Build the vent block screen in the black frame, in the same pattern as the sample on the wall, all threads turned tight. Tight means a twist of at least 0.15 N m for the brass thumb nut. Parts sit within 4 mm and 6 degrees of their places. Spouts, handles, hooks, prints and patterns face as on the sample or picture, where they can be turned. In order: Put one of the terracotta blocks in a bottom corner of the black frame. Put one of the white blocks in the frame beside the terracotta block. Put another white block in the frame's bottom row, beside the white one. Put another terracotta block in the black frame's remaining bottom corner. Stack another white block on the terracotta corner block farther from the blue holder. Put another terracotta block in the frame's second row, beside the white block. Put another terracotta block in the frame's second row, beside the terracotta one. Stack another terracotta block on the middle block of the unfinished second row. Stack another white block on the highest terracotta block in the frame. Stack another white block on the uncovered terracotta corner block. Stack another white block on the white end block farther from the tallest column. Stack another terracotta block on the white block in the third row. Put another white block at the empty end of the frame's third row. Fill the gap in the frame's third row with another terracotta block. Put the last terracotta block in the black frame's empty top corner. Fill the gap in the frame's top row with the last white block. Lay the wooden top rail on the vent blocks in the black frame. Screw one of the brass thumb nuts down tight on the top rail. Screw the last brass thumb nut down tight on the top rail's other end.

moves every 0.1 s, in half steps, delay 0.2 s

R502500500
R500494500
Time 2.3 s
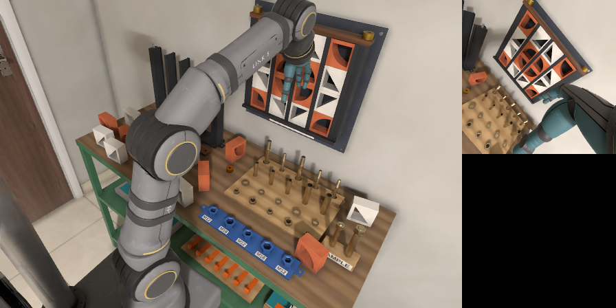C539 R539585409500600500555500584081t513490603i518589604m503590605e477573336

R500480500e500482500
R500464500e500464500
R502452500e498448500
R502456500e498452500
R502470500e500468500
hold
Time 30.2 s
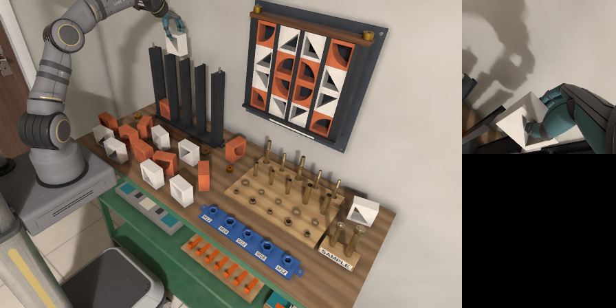C539 R447602547510599504565490575026t512521604i517560605m503558605e384578461

R498498498500498500500
R496502497500496500500
R494510499
R496520499
R498528500
R500528498
R500522498
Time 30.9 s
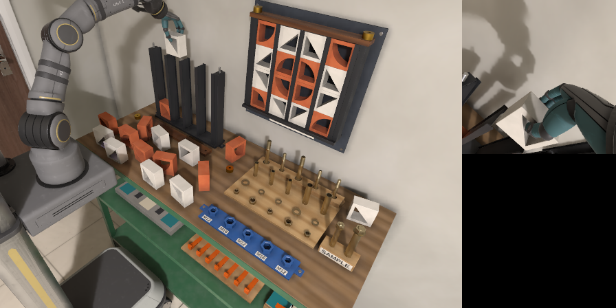C539 R446605548510599504564490576026t512521604i517560605m503558605e383577461

hold
hold
hold
hold
R503524496502500502500
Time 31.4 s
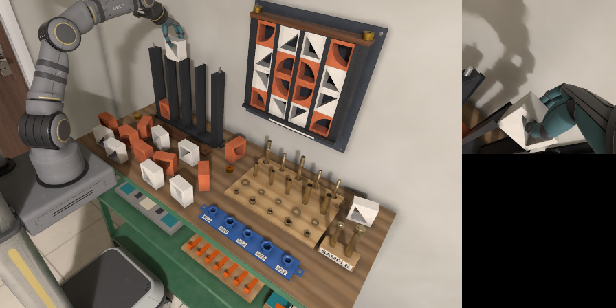C539 R446608548510599504564490576026t512521604i517560605m503558605e382577460

R505554495503500504500
R505588495505500505500
R505610495
R503626496
R500632498
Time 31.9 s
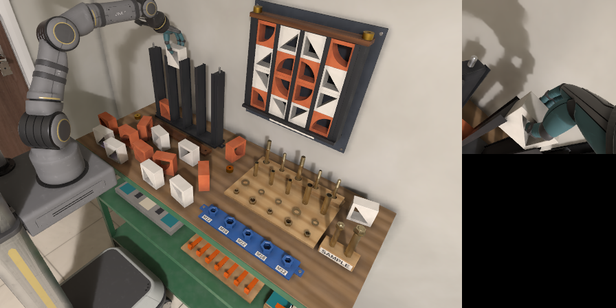C539 R446620547508599506564490576025t512521604i517560605m503558605e381576459

R500634498
R500634498
R500634498
R500634498
R500634498
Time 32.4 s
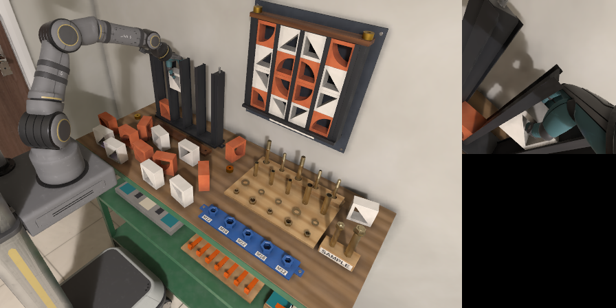C539 R446647547508599507564490576025t512521604i517560605m503558605e382580463

R501634496
R501630496t501509498i500493499m501497499
R501624496
R500602498
R500580498
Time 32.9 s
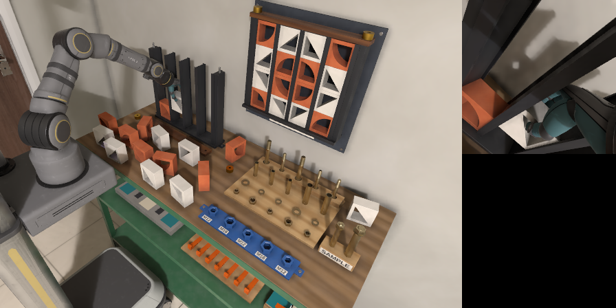C539 R446674547508599506564490576023t512522604i517559605m504557605e386588470

R500556498
R500538498
hold
R500508498
hold
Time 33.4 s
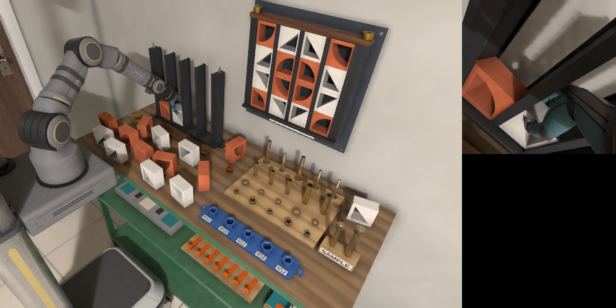C539 R446687547508599507564490576023t512522604i517559605m504557605e390594474

hold
Rt501506499i500495499
Rt500502500i500498500m500499500
R500496500t500499500i500501500m500501500
Rt500499500i500501500m500502500
R500494500t500498500i500502500m500502500
R502492498t500498500i500502500m500502500
R502474498t500494500i500506500m500507500
R501456496t501487500i500512500m500514500
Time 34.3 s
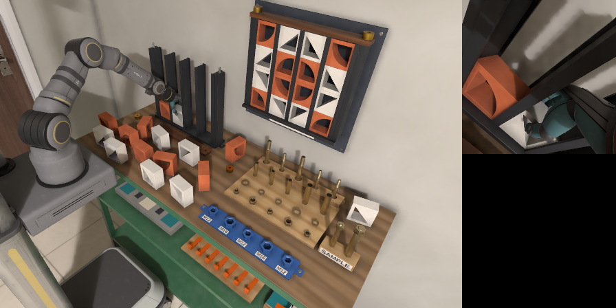C539 R446687547508599507564490576028t512520604i518562605m504559605e389594474

R493448489t501480500i500515500m500520499
R483452476i500509500m499516499
R466468453t500493500i500504500m499506500
R449482431m500499500
R437492413500502502500t500502500m500497500
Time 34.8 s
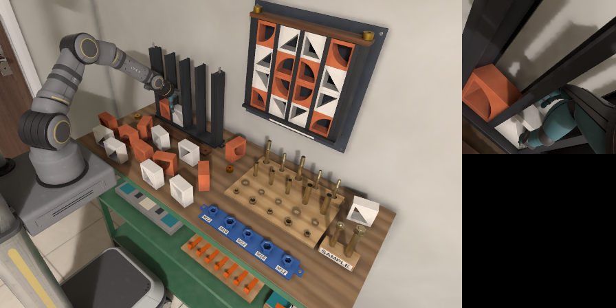C539 R445679545508599507564489576066t513500604i518577605m504580605e386588470

R434494405498506500500m500498500
R444492390498514500500
R458486377496522497500
R477484370496528497500
R492484376496528497500
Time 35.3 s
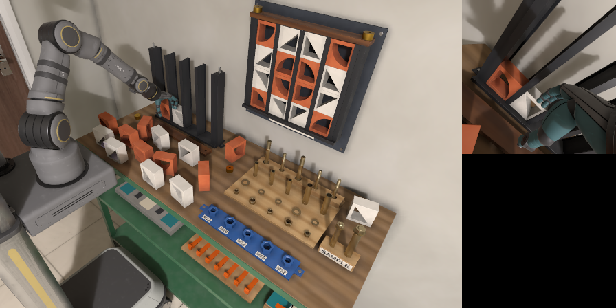C539 R433677528509599506567489573063t513501604i518577605m503578605e376576460

R503496398496524499500e466478463
R508506426496518499500e487488478
R508510457e497496492
R507506479498506500500
hold
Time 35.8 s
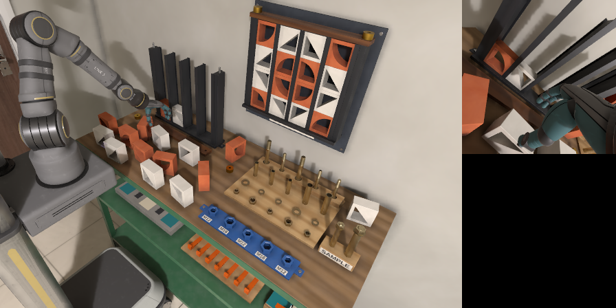C539 R431675507511599503578490562063t513501604i518577605m503577605e370572453

R502500498
hold
hold
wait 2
R504500503
hold
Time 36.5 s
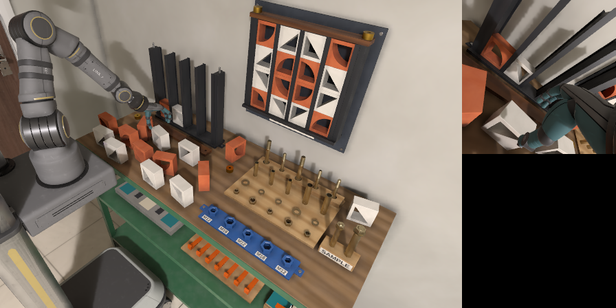C539 R431676505511599502579490561063t513501604i518577605m503577605e369572453

hold
hold
hold
R502528498t500506500i500496500m500495500
R502556498
R502576498t500506500i500496500m500495500
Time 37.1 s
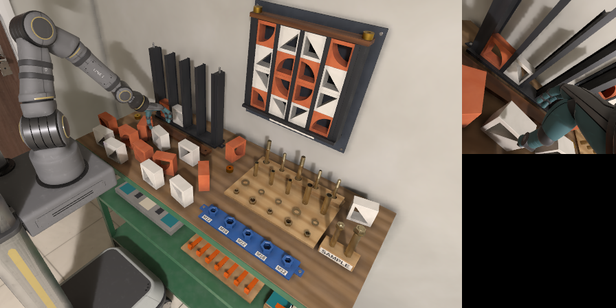C539 R432677506511599502579490561061t513503604i518576605m503576605e370572454

R502574500t500505500i500495500m500495500
R500552500500500500500t500505500m500495500
R500528500t500505500i500495500m500495500
Rt500504500i500495500m500495500
Rt500504500i500495500m500495500
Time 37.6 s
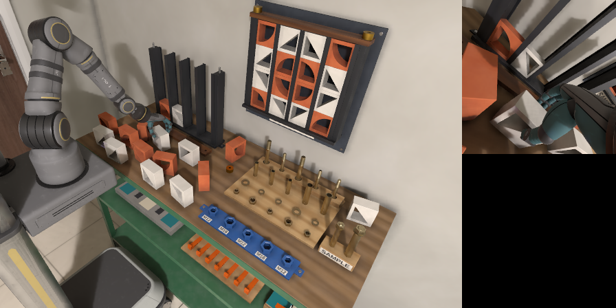C539 R432689505511599502579490560045t513511604i518569605m503568605e376578462

Rt500504500i500495500m500495500
Rt500504500i500495500m500495500
Rt500504500i500495500m500495500
Rt500504500i500494500m500495500
Rt500504500i500494500m500495500
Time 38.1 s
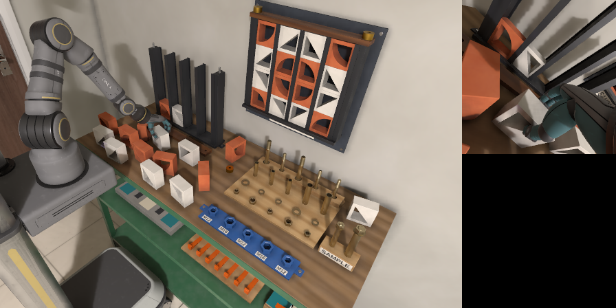C539 R432689505511599502579490560032t513517604i518561605m503561605e376578462

Rt499500500i500499500m500499500
Rt500504499i500497499m500499499
Rt501509498i500495498m500498499
Rt501511498i500494498m500497499
hold
Ri500494499m500496499
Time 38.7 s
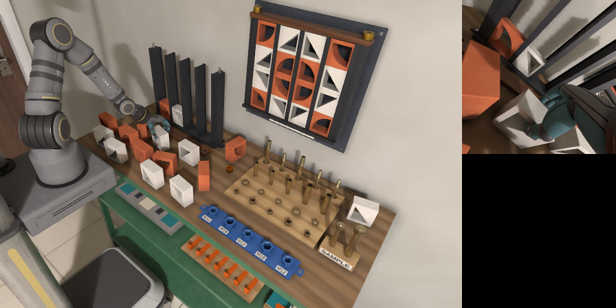C539 R432689505511599502579490561027t513519604i518558605m503559605e376578462

hold
hold
hold
hold
hold
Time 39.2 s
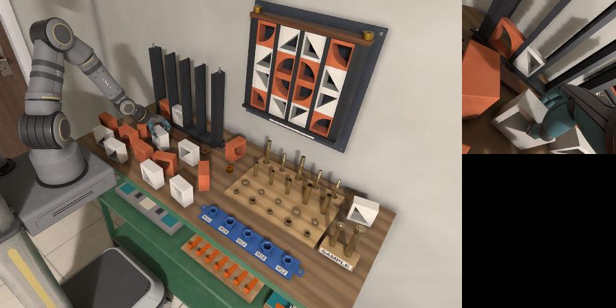C539 R432689506511599502579490560026t513520604i518558605m504559605e376578462

R502472498
R502444498
R502406498
R502378498
R504362499500498500500
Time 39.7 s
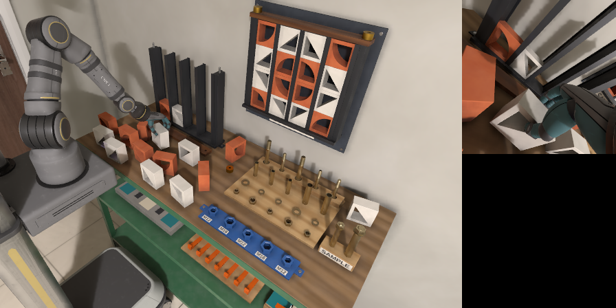C539 R432683505512599502579490560026t513520604i518558605m503558605e373575458

R506352501502496500500
R510348503504494499500
R514346504504492499500
R520346505503492496500
R525348507503490496500
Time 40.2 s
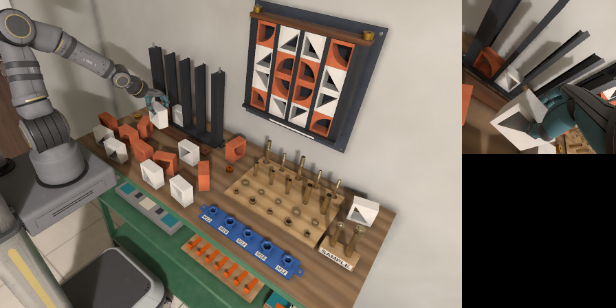C539 R433655506512599503577489563026t513520604i518558605m503558605e358570444

R531350510503490494500
R535352513504488497500
R542356520504488497500
R549360527504488497500
R560370538503488496500
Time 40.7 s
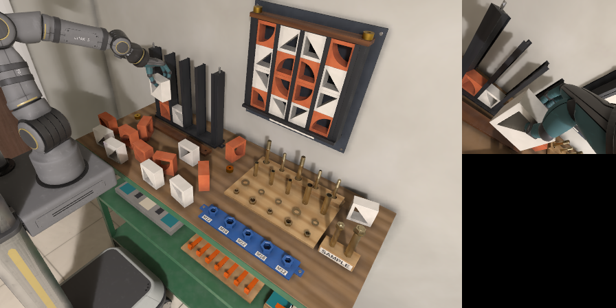C539 R439626508514599506572486568026t513520604i518558605m503558605e355568438

R568380547503488496500
R575398560503490496500
R579418571504492497500
R580446579504494497500
R582474585
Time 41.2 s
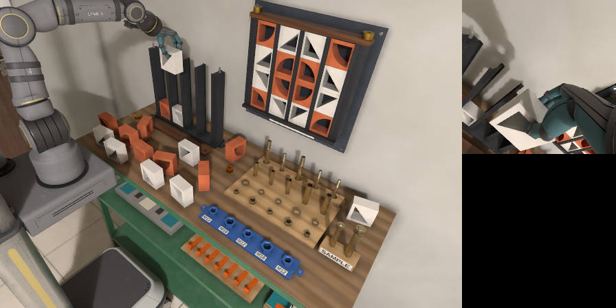C539 R452603518516598509566483573026t513520604i518558605m503558605e369567443

R572498578504496499500
R558512564
R537512539502498500500
hold
R507502507
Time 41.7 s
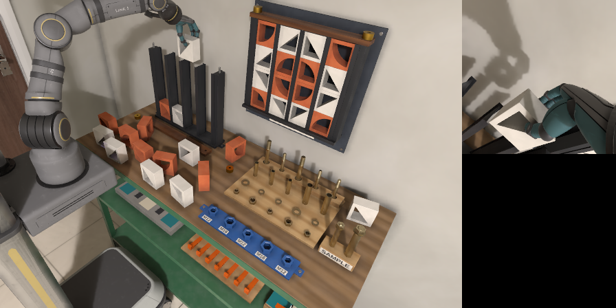C539 R464601532516598510564482574025t513520604i518558605m503558605e382576458

hold
hold
hold
hold
R500508498500498502500
R501520496498498502500e497504506
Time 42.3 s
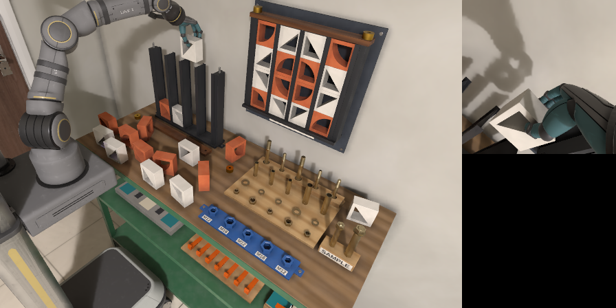C539 R465602533516598511564481574025t513520604i518558605m503558605e383577459

R503530496e495504507
R502534498
R500526498
hold
hold
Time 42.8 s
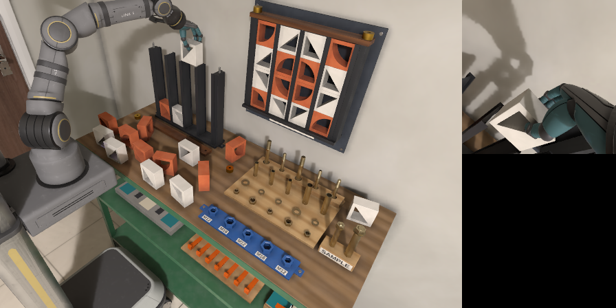C539 R465607533515598510564483575025t513520604i518558605m503558605e382577460

hold
hold
hold
R500524498t499508499i499494499m500496499
R500554500498498500500
R500590500
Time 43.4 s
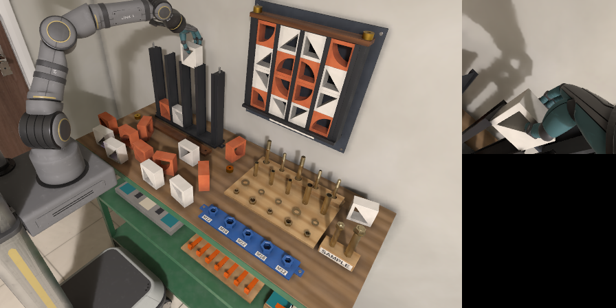C539 R465609533515598510564483575025t513520604i518558605m503558605e381577460

R500612500
R500626498
R500632498
R500634498e512516518
R501636496
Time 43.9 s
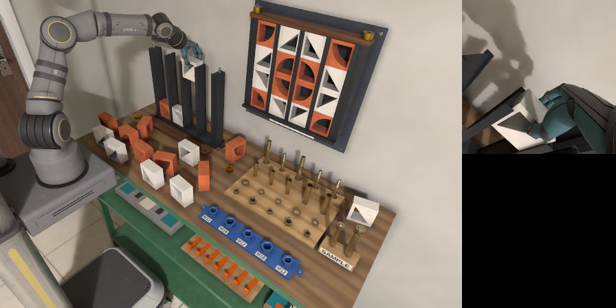C539 R465628533515598509563483576025t512520604i517558605m503558605e381578461

R498634498
R501634496
R500634498
R500630498
R499610496t501508498m500496498
